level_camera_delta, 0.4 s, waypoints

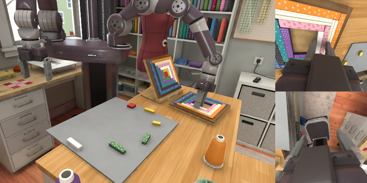R -411 269 703, 0 100 0, -99 0 15, 94. L 313 387 737, -16 97 -18, -66 -24 -71, 31. Base. Camera 1130, 2 41 91, 100 -5 0

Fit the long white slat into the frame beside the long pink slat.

R500500500 L504495505500500500499 B500500500
